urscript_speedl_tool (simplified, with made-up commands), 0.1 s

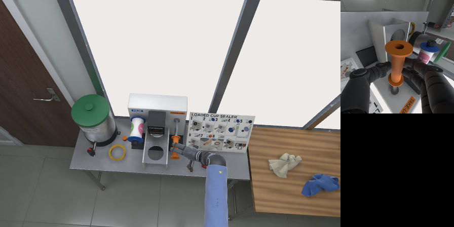R 71 1305 519, -62 63 47, -70 -71 3, 24, tips 0 -25 176, 15 22 177, -15 22 178. Base. Camera 1550, 2 86 50, 100 -3 0

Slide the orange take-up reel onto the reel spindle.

speedl(in_tool([-0.154, 0.004, 0.078, 0.00, 0.00, 0.00]), a=5)
rq_move(239)
set_thumb([0.000, 0.000, 0.000])
set_index([0.000, 0.000, 0.000])
set_middle([0.000, 0.000, 0.000])
set_base([0.000, 0.000, 0.00])
